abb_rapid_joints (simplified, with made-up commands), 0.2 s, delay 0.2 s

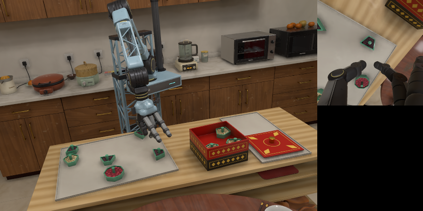R joints 49 35 25 99 -15 45 -26, 664 -346 163, 8 2 -100, 99 13 8, 20, tips 0 -23 176, 30 123 159, 0 21 178, -30 123 159. Torso joints 483. Base. Camera 1674 -870 782, -79 47 -39, 54 84 -9
MoveAbsJ [49.1,35.3,24.5,99.3,-15.2,45.2,-26.3], v10, fine, tool0;
g_MoveTo 20.1;
Set_thumb [0.0,-22.8,175.7];
Set_index [30.3,122.7,158.9];
Set_middle [0.0,20.6,178.2];
Set_ring [-30.3,122.7,158.8];
Set_torso [483.2];
Set_base [0.0,0.0,0.0];

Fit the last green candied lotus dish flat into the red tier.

MoveAbsJ [56.2,34.8,22.7,99.6,-13.7,45.4,-31.2], v300, fine, tool0;
g_MoveTo 20.3;
Set_thumb [0.0,-23.0,175.7];
Set_index [30.3,125.0,156.6];
Set_middle [0.0,21.0,178.3];
Set_ring [-30.3,125.0,157.3];
